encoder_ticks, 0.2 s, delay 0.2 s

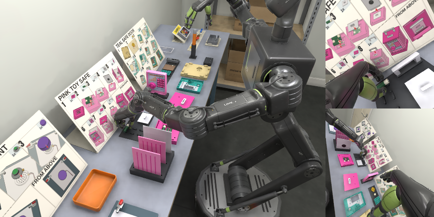R joints 81 87 -29 129 -71 95 -155, 301 -307 382, 0 1 -100, 92 39 1, 96, tips 15 -12 123, 21 106 124, 4 106 125, -13 107 122, -28 104 102. L joints 74 19 -92 67 53 -49 46, 635 58 30, 0 1 -100, -96 26 0, 21, tips 15 -28 125, 24 -65 126, 7 -65 125, -10 -40 66, -21 -39 59. Torso joints 417. Base. Camera 396 938 880, 5 -77 -64, -100 -7 -1
2966,3040,1720,3519,1244,3126,289,96,15,-12,123,21,106,124,4,106,125,-13,107,122,-28,104,102,2895,2262,1001,2805,2646,1489,2572,21,15,-28,125,24,-65,126,7,-65,125,-10,-40,66,-21,-39,59,417,0,0,2048

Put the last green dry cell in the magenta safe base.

2967,3039,1720,3520,1245,3126,289,96,15,-12,123,21,106,124,4,106,125,-13,107,122,-28,104,102,2886,2257,999,2795,2638,1497,2574,21,16,-29,125,24,-64,126,7,-64,125,-10,-40,66,-21,-39,59,417,0,0,2048
